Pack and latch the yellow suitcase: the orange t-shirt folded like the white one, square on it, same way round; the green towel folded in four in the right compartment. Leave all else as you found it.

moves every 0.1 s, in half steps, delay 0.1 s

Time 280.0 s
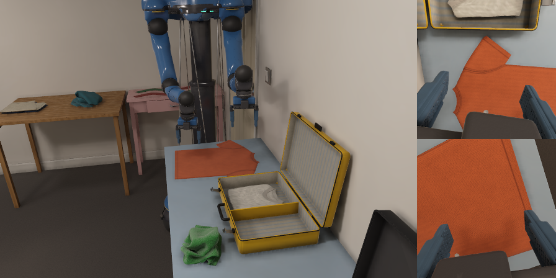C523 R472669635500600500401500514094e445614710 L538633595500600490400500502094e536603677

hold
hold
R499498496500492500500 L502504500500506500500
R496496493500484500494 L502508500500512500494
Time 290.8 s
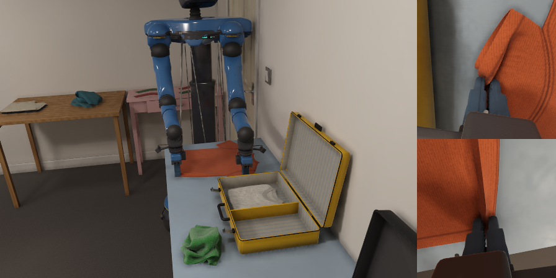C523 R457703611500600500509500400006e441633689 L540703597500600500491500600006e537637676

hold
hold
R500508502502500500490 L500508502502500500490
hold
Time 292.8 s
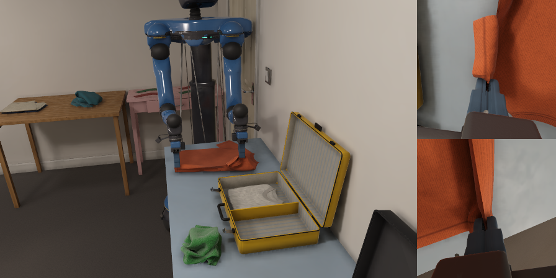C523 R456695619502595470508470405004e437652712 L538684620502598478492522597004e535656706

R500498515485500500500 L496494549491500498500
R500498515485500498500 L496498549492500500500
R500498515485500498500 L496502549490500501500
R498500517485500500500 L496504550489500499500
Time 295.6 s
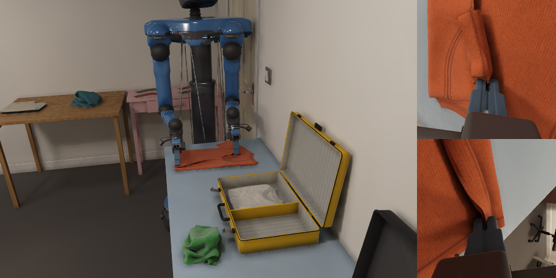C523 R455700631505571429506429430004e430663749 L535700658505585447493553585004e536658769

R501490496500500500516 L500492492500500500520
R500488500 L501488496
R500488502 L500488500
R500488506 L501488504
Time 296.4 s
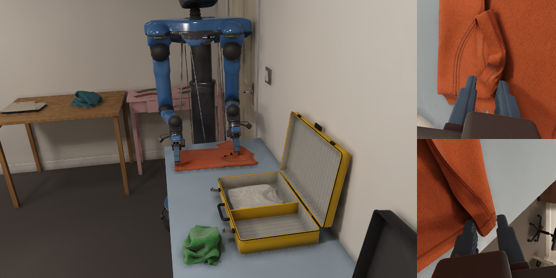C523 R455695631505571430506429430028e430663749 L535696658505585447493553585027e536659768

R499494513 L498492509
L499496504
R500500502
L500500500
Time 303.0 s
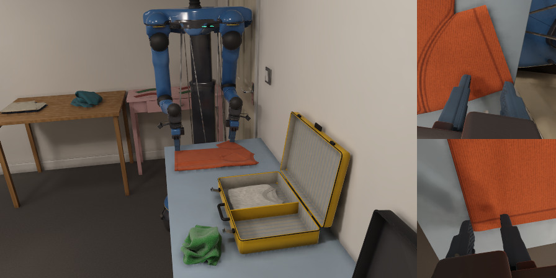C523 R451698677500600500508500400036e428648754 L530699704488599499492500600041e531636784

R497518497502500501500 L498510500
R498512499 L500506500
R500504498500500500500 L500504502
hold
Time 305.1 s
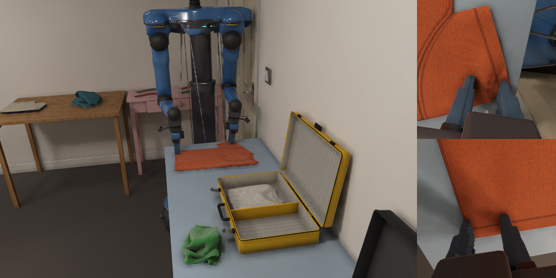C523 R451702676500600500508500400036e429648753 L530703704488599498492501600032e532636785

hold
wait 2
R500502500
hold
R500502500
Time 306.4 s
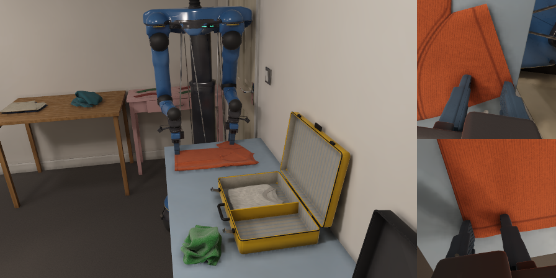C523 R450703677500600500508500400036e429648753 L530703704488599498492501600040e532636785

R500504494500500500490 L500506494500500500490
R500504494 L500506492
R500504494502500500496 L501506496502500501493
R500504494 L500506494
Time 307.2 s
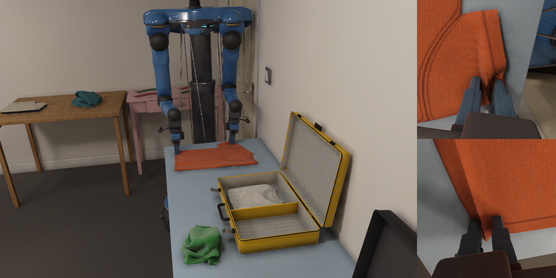C523 R451703674500600500508500400013e429648751 L530703702488599498492501600013e532637782

R500504494500500500494 L500506492500500500494
R502504491500500500494 L500506492500500500494
R500504492 L500504494
hold
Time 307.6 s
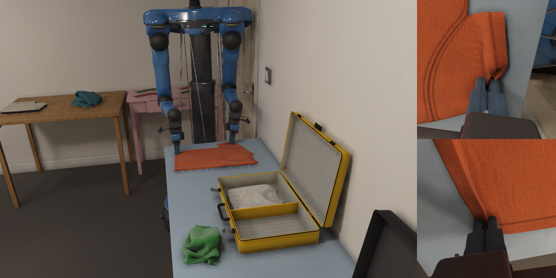C523 R451703673500600500508500400006e429648750 L530703700488599499492500600005e532638781

hold
R501504498500500500490
hold
hold
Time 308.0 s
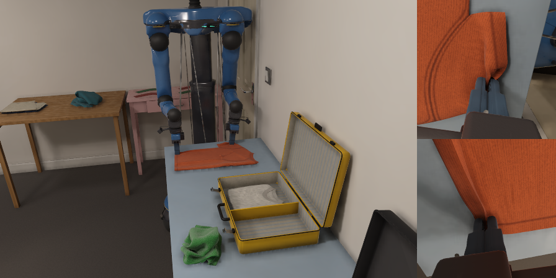C523 R451703673500600500509500400004e430648750 L530703700488599499492500600005e532639780

hold
R500506500 L500506498
Re500486500 Le500486498
Re500472500 Le500474498
Re500466498 Le499468496
Re500468498 L500506500e501470496
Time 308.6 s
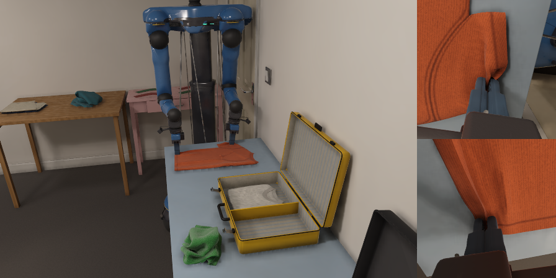C523 R451703673500600500509500400004e429645750 L530703700488599499492500600005e532636780

Re501470498 Le501472496
Re501474498 Le501476496
R500504500 L500504500
Re500492498 Le500492498
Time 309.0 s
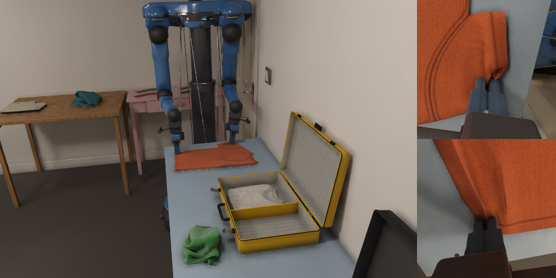C523 R451703673500600500509500400004e430638749 L530703700488599499492500600005e532629779

hold
hold
hold
R500500498 L501494498
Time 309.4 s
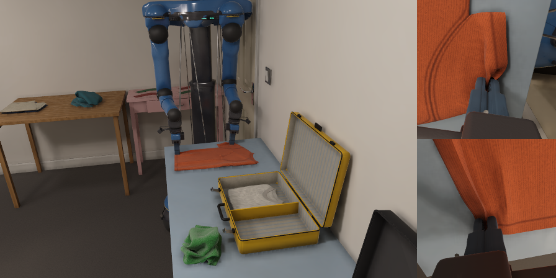C523 R451703673500600500509500400004e430637749 L530703700488599499492500600005e532628779

R500494498 L500482494
R501488496 L501468487
R500484494 L501462481
R500482494 L502464475
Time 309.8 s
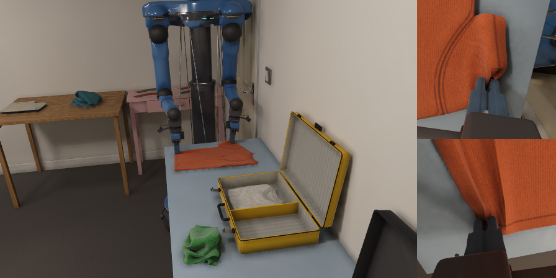C523 R451701672500600500509500400004e430637749 L530698698488599499492500600005e532629778

R500484492 L502466468
R501488489504500499500 L503472462
R501490489506500500500 L502478460
R501490487507500502500 L504480458
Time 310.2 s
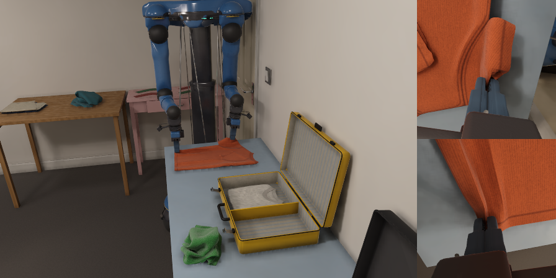C523 R451698670500600502509502400004e430637747 L531691691488599499492500600005e532631772

R501492487509500502500 L504482458
R501492487510500499500 L504486458502500500500
R501494489510500499500 L504488458504500499500
R501496489511500501500 L503490456504500501500
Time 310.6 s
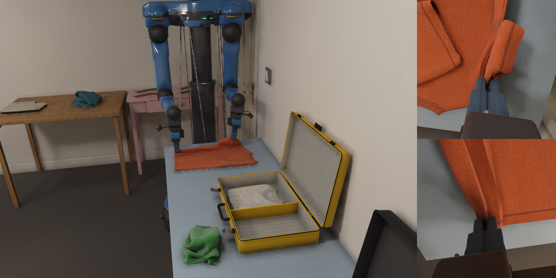C523 R451696667500600508509508401004e432636741 L532687681488599500492499600005e533634762

R499498490513500503500 L503492456506500500500
R501498487513500501500 L505496455508500500500
R501498487513500501500 L504498458511500501500
R501498487513500501500 L504500458513500501500
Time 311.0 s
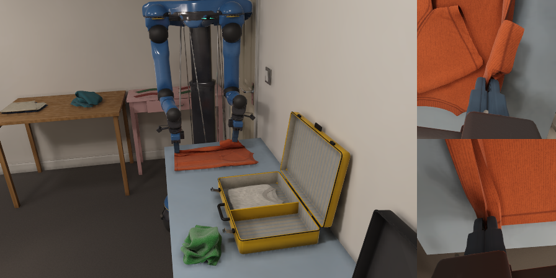C523 R452696665498598517508518402004e433634733 L533686671487599506492493599005e534637749

R501500489513500501500 L504502458515500500500
R501500489513500501500 L504502460515500502500
R501500489511500501500 L504504460515500502500
R501502487511500501500 L504508458515500500500
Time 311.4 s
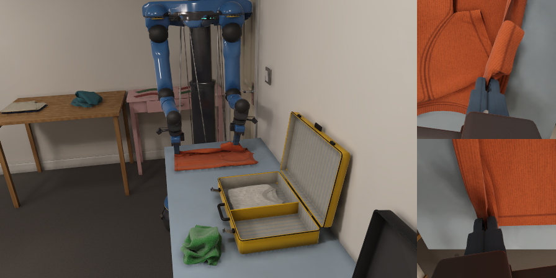C523 R452696662498596527508527404004e435632725 L534686662486598517492482598005e535637734

R499504490513500501500 L502510460515500500500
R499504490515500500500 L503514462517500502500
R501504489515500500500 L503516462517500502500
R501506489515500502500 L503518464517500502500
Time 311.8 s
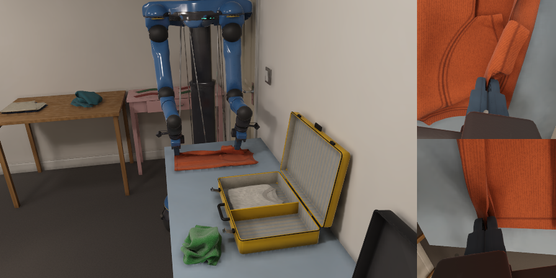C523 R452697660497593536508537407004e437628716 L534689653485594529492469595005e536635718

R500508492517500502500 L504522466519500501500
R500510494519500501500 L503528472523500500500
R500512494519500501500 L501530479523500500500
R501510496515500500500 L501526487519500501500
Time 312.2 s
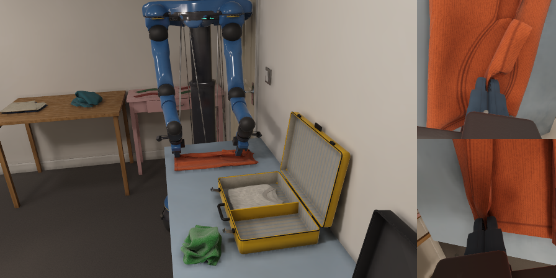C523 R452699658496587549508549413004e439621704 L535695646484588544493454589005e538628701

R500506498511500501500 L500520494513500501500
L500510500
hold
hold
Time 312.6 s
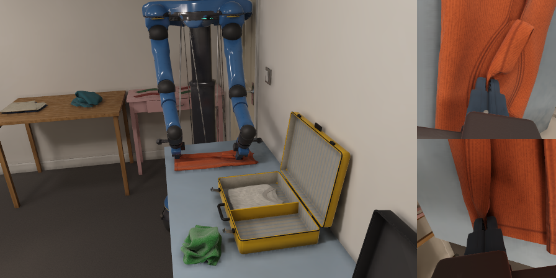C523 R452700657495584555507555417004e441613694 L535699645484584551493447585005e539622690

R500500502
hold
hold
L500500502
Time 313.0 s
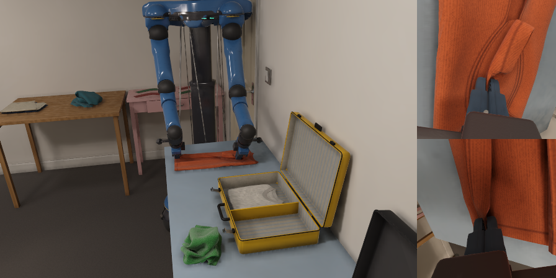C523 R452700658495584554507555417004e441613694 L535699645484585551493448585005e539623690

L500498506
L499498513
L498498515
L499500513
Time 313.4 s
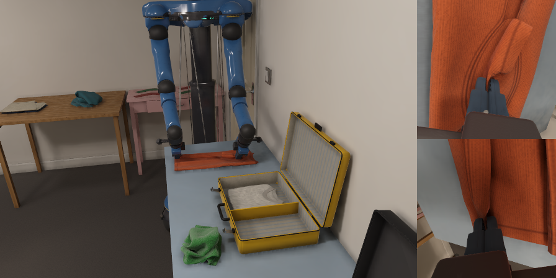C523 R452700658495584554507555417004e441613694 L535698647484585551493448585005e539624692

L499500513
L499498513
L500498515502500501500
L499500511
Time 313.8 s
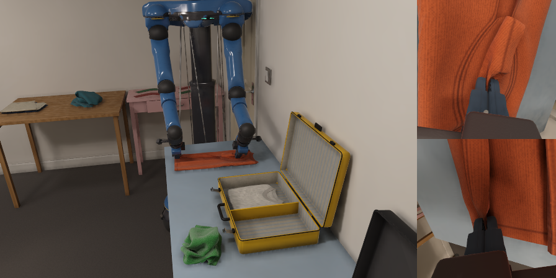C523 R452700657495584554507555417004e441613694 L535698650483584551493447585005e538626696

L500500506
L499498504
hold
hold
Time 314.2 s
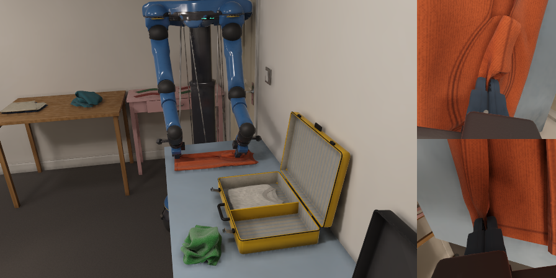C523 R452700657495584554507555417004e441613694 L535698651483584551493447584005e538627697

hold
hold
L500500500
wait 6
R500496506500500500510 L500496506500500500510
R499492511500500500519 L499494513498500499519
R498490509498500499500 L500490508496500499500
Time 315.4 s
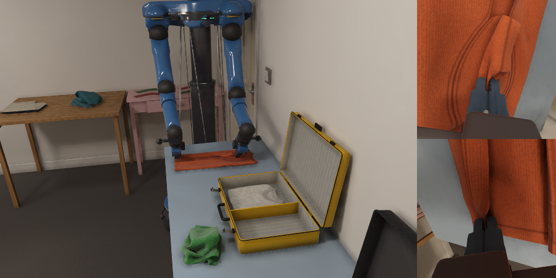C523 R452700658495584554507555417004e441614696 L534698651483584552493447584005e538627698

R500488500494500500518 L500486498494500500516
R501486489492500500500 L500486485494500500500
R501484481491500498500 L502486477492500500500
R501484479491500498500 L502484477489500499500
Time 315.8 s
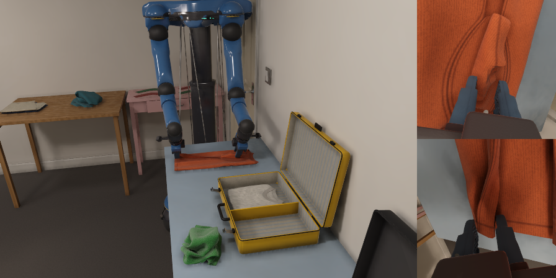C523 R452697658495586551507551414026e439619701 L534695651484586548493451587026e538629701

R502484483489500499504 L502482483489500499500
R501482489484500500500 L500482492485500500500
R501482496477500500503 L501480496481500499503
R500482498475500498500 L500480500479500499500
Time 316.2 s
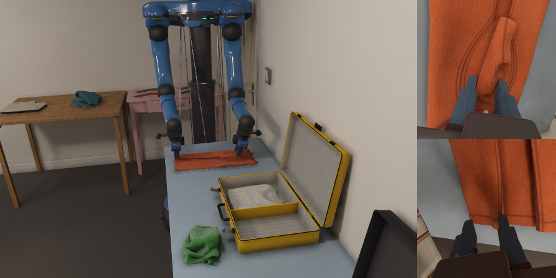C523 R453694654496590542508543410030e439622705 L535692647484590540492459591026e538630703

R499480496477500498500 L500480500479500499500
R500478494477500498500 L499480502481500499500
R500478494477500498503 L499478502481500499500
R501484496481500499500 L499482504483500498500
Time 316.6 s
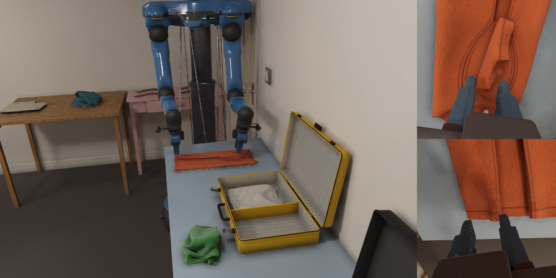C523 R453689653498597524508525403033e437628716 L535687647485596525492474596029e537633712

R500488498487500499500 L500488506489500499500
R500492498494500500500 L499494504496500499500
hold
hold
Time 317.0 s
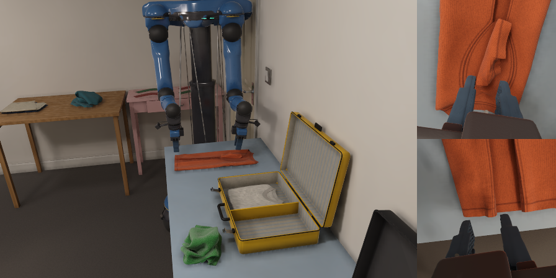C523 R453686652499599514509514401036e436631722 L535684648487598516492483598029e536635718

hold
hold
R500502508500500500496 L497500513498500500497
R502504514500500500488 L495502528496500499491
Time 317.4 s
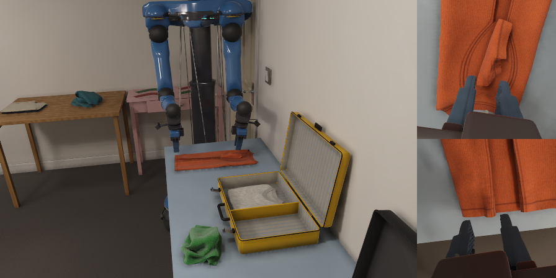C523 R453686652499599514509514401036e436631722 L535684648487598516492483598029e536635718

R503508518 L494506541495500497500
R503512520500500500480 L495510545493500498486
R504516522 L494516541493500498500
R505520519500500500495 L494520533495502495500
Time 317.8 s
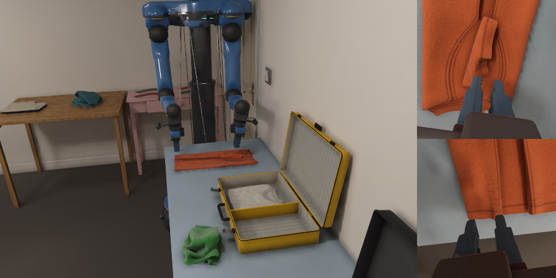C523 R453688655499599514509514401017e435632725 L533686655488599512492487599015e535636728

R504526515 L496526524495502495500
R502532514502500500500 L495530514497500497500
R503538512504500501500 L494536510501500496500
R504538507506500500500 L495540505503500495497
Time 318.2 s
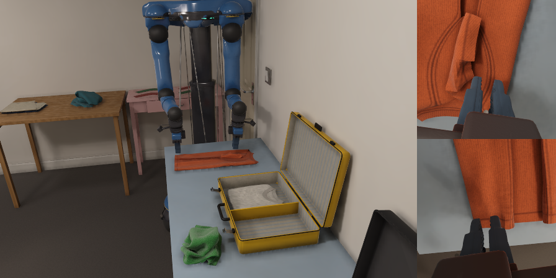C523 R454694659499599515509515401012e435633728 L532691661491599509492491599015e535637736

R502524500506500500500 L499528496507500494500
R500510492504500499500 L504512483509500496500
R501502481504500499500 L506504467509500496500
R503500472506500500500 L509502454511500495500
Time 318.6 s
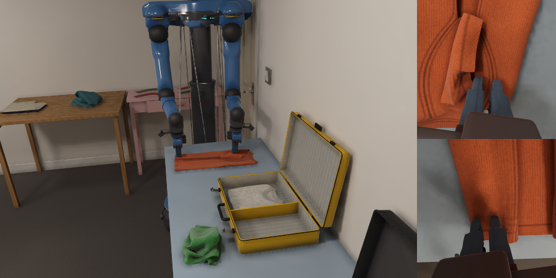C523 R454700659498598519509519402012e436632725 L532697660495599513492486599012e535637732

R503500470 L508500452512500497500
R501500471504500501500 L509498454510500498500
R502500475504500501500 L509498454508500498500
R502500477504500501500 L509500454508500500500
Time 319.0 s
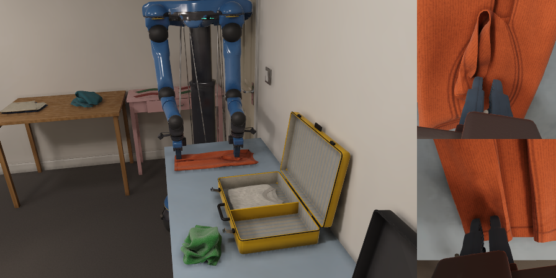C523 R455700653498597523508523403012e437628716 L534698650498598522491478597012e535634717

R501500479 L509500456506500500500
R501500479502500500500 L510498458506500500500
R503500481504500499500 L509498463506502500500
R503498481 L506496467506502500500
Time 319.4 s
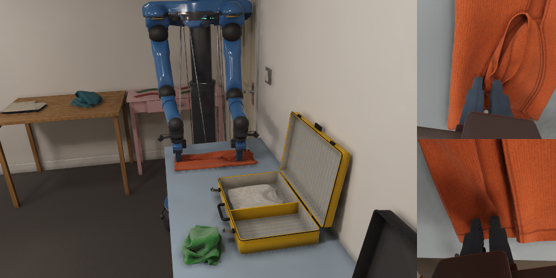C523 R455700648498597526508526404012e439624709 L536698640497596527491472596012e536630703

R502486483496500501500 L505488472500500500500
R502474485490500501500 L504478474492498500500
R503462487487500499500 L503466481485500500500
R503452489487500499507 L503456487485500498507
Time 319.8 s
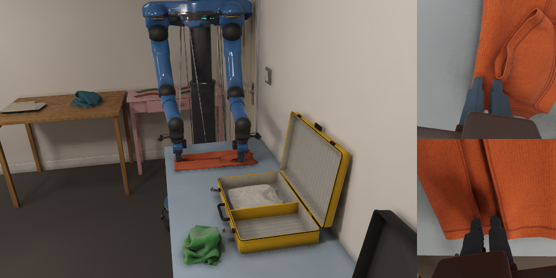C523 R456698644498597524508524403012e439622706 L537696633497596527491472596012e536626696

R505454495485500498500 L500458492483500498500
R505458495483500498515 L496462493479500499515
R503458497481500499500 L493464496479500497500
R503460497481500499506 L489464499479500497503
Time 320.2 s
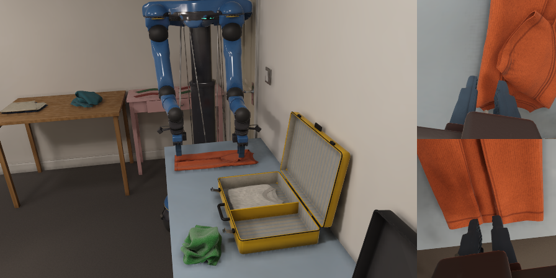C523 R457688642499599512509512401024e438626713 L537686631498599514491486599027e536629703

R504468499487500499500 L490470502484500500500
R504478499492500500500 L493480504490500501500
R502490500 L496492501494500500500
hold
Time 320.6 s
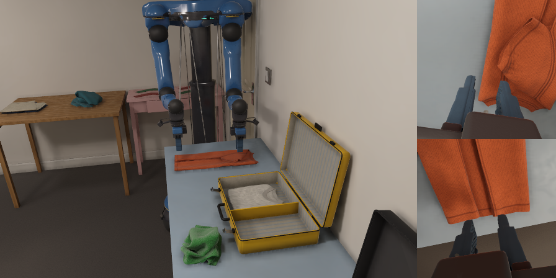C523 R457680642500600501509501400030e438629718 L535680631499600501491499600030e535632709

hold
L500500500
R500498500
B498495504
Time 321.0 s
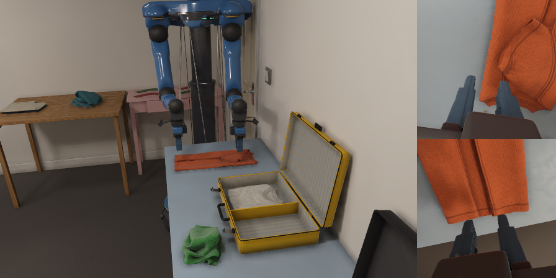C523 R458680642500600501509501400030e438629718 L535680631500600500491500600030e535632710

B496487511
B493478518
R495498503498500499500 B490470524
B487463530
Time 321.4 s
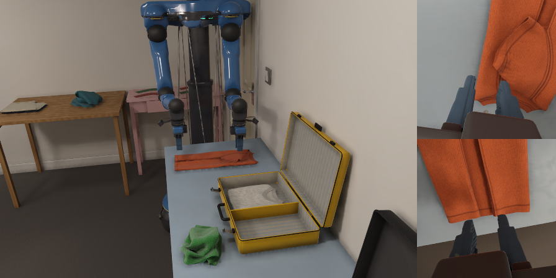C523 R457680643499600501512501401030e434629719 L535680634499600500488500599030e532632714

B486457535
B485453539
B485451541
B485451541
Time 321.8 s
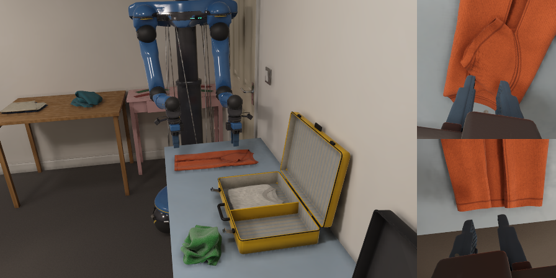C523 R452680650500600500522500402030e422629723 L531680649500600500478500597030e519632728

B485452540
B486454538
B487458535
B488464530
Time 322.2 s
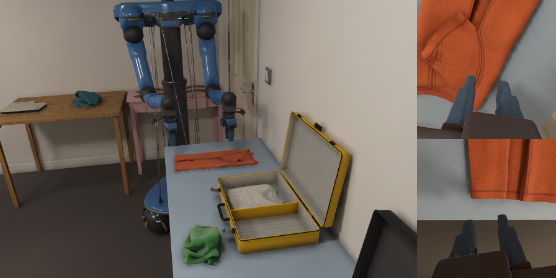C523 R446680656500600500534500406030e407629725 L524680665500600500466500594030e503632742

B490471524
B493479518
B496488511
L504502499 B499496505
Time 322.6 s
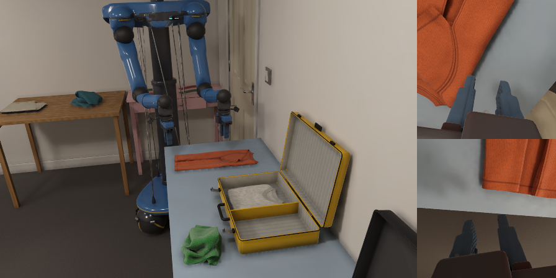C523 R442680659500600500541500409030e398629725 L519679675500600500458500591030e492632749

B500496505
B501490512
R500500500 B501481522
B502474530
